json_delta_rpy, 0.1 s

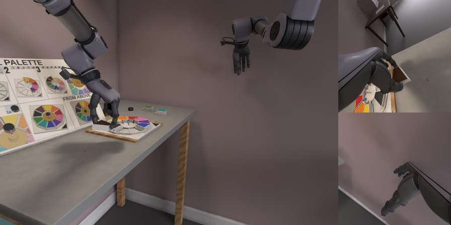R 505 -191 241, 0 -17 -99, 98 -22 4, 96, tips 15 -12 123, 26 105 124, 5 106 125, -16 106 122, -40 102 103. L 73 339 78, 1 8 -100, 8 99 8, 28, tips 15 -16 124, 23 -73 126, 5 -45 62, -12 -43 56, -28 -40 51. Base. Camera -554 112 286, 97 3 -25, 4 -100 5

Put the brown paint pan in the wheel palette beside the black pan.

{"left": {"position": {"x": 28.1, "y": 4.5, "z": -0.1}, "rotation": {"roll": 0.9, "pitch": -0.2, "yaw": 5.0}, "grip": 0.13}}
